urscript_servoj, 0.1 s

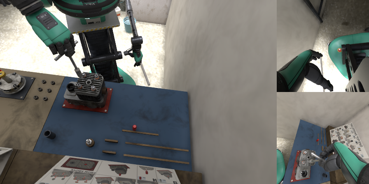R joints 128 60 -96 123 102 -73 29, 399 -120 1138, -10 -8 -99, 79 60 -13, 2, tips 16 37 124, 24 53 126, 7 54 126, -10 42 58, -22 41 53. L joints -49 5 0 124 1 -75 34, 73 212 636, -60 -27 -76, -63 -43 65, 96, tips 15 12 123, 21 -106 124, 4 -106 125, -13 -107 122, -28 -104 102. Torso joints 269. Base. Camera 811 -29 1522, -44 20 -87, 31 95 6
servoj([2.2341, 1.0441, -1.6745, 2.1535, 1.7798, -1.2798, 0.4974]) # right
rq_move(250) # right
set_thumb([0.016, 0.037, 0.124]) # right
set_index([0.024, 0.053, 0.126]) # right
set_middle([0.007, 0.054, 0.126]) # right
set_ring([-0.010, 0.042, 0.058]) # right
set_little([-0.022, 0.041, 0.053]) # right
servoj([-0.8480, 0.0852, -0.0007, 2.1607, 0.0093, -1.3135, 0.5959]) # left
rq_move(0) # left
set_thumb([0.015, 0.012, 0.123]) # left
set_index([0.021, -0.106, 0.124]) # left
set_middle([0.004, -0.106, 0.125]) # left
set_ring([-0.013, -0.107, 0.122]) # left
set_little([-0.028, -0.104, 0.102]) # left
set_torso([0.269])
set_base([0.000, 0.000, 0.0000])

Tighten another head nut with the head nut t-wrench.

servoj([2.2382, 1.0280, -1.6932, 2.1296, 1.7192, -1.3036, 0.6256]) # right
rq_move(255) # right
set_thumb([0.016, 0.045, 0.122]) # right
set_index([0.023, 0.050, 0.125]) # right
set_middle([0.006, 0.050, 0.124]) # right
set_ring([-0.010, 0.043, 0.058]) # right
set_little([-0.021, 0.041, 0.053]) # right
set_base([0.000, 0.000, 0.0001])
